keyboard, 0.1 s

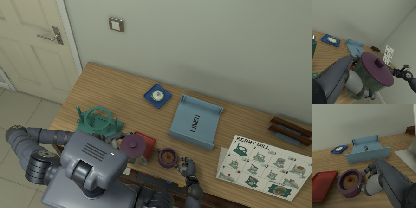R 226 1327 434, -56 69 47, 63 -1 77, 14, tips 15 26 124, 15 68 125, 7 43 72, -10 40 62, -21 39 57. L -37 1231 472, 79 31 -53, -56 1 -83, 96, tips 15 10 123, 20 -111 121, 4 -109 123, -13 -106 122, -28 -104 102. Base. Camera 1399, 7 85 51, 100 -8 0

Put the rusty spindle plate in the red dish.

R> a8 r4 w9 k1 q2 l1 L> a13 e3 x6 index 0 1 0
